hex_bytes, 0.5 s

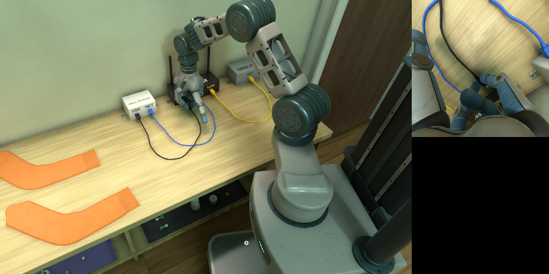R -46 755 889, 1 100 -1, -48 1 88, 84, tips 0 -126 135, 12 0 160, 0 -23 98, -13 0 160. Base. Camera 1551, 2 73 69, 100 -2 0

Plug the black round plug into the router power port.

80A8F58308007FA7F07AD800800800800800800800800800800800800800800800
